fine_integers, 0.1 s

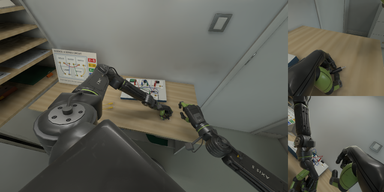R 430 78 178, 40 59 -70, 35 60 72, 9, tips 18 30 106, 18 64 107, 6 43 74, -10 40 66, -21 39 60. L 439 126 -3, -19 -52 -84, -94 33 1, 5, tips 18 -33 106, 18 -61 108, 7 -43 74, -10 -40 66, -21 -39 60. Base. Head 40 50. Camera 80 50 642, 49 41 -77, 64 -77 0
43031,7758,17774,7264,25850,10773,893,1763,2996,10595,1814,6439,10723,625,4340,7405,-997,4019,6639,-2112,3922,6000,43925,12551,-299,15203,-21426,4469,466,1774,-3268,10643,1799,-6146,10760,664,-4323,7422,-991,-3989,6605,-2091,-3905,5975,0,0,0,6947,8737

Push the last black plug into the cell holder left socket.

43112,7774,17730,7274,25859,10769,906,1769,2977,10599,1811,6452,10729,624,4341,7415,-999,4020,6645,-2088,3923,6009,43806,12576,-684,15186,-21357,4395,115,1765,-3446,10643,1899,-5646,10760,663,-4324,7433,-989,-4023,6657,-2067,-3914,5996,0,1,-3,6942,8737
